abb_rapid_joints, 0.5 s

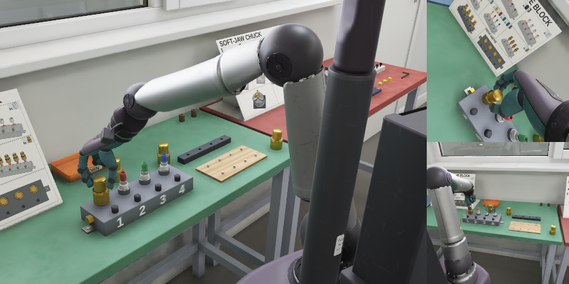R joints -51 18 -23 99 25 31 -28, 487 304 98, -1 -2 -100, 75 66 -2, 32, tips 15 23 125, 24 70 125, 7 70 126, -10 40 66, -22 40 59. Torso joints 469. Base. Camera -397 541 644, 77 -47 -44, -51 -86 2
MoveAbsJ [-50.8,17.7,-23.0,99.0,25.2,31.0,-28.3], vmax, fine, tool0;
g_MoveTo 32.2;
Set_thumb [15.4,23.3,124.8];
Set_index [23.8,70.4,125.5];
Set_middle [6.6,70.5,125.5];
Set_ring [-9.6,40.4,66.1];
Set_little [-21.8,39.6,59.3];
Set_torso [468.5];
Set_base [0.0,0.0,0.0];

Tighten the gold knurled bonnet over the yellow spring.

MoveAbsJ [-24.6,30.0,-2.4,79.7,40.6,68.3,-93.9], vmax, fine, tool0;
g_MoveTo 32.4;
Set_thumb [15.2,23.6,124.7];
Set_index [23.8,69.8,125.5];
Set_middle [6.6,70.2,125.6];
Set_ring [-9.6,40.4,66.3];
Set_little [-21.6,39.6,59.4];
Set_base [0.0,-0.1,0.0];
